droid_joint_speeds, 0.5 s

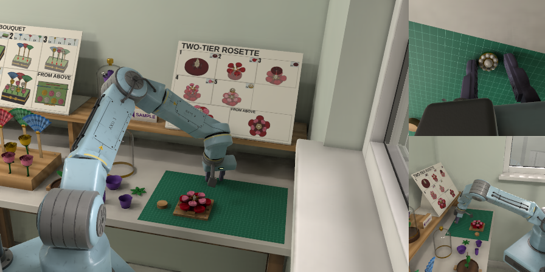R joints 134 -66 128 91 -78 -67 96, 637 208 17, 16 29 -94, 88 -48 0, 35. Torso joints 460. Camera -261 -729 775, 61 67 -42, 75 -66 5

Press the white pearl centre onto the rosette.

[0.01, -0.01, 0.01, -0.01, 0.01, 0.00, 0.00, 0.51, 0.000]
